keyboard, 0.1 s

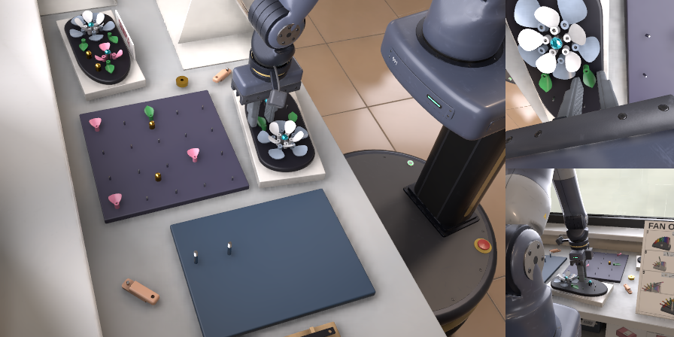R 68 765 752, -3 100 5, -91 0 -41, 23. Base. Camera 815, 5 77 63, 100 -7 0

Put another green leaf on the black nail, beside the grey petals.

> r1 z9
